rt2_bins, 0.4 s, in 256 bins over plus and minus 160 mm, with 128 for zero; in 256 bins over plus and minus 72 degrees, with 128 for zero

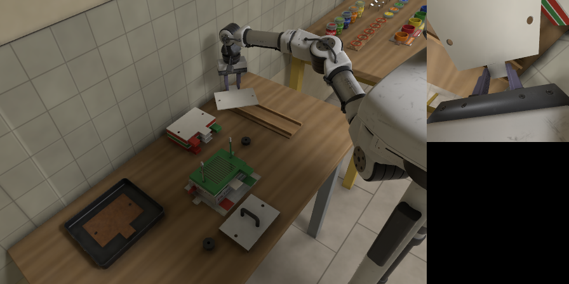R 902 -86 101, -1 0 -100, 50 87 0, 35. Base. Camera 52 582 856, 60 -39 -70, -60 -80 -7

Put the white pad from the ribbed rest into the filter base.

0 108 192 146 128 128 187 192 128 128 128
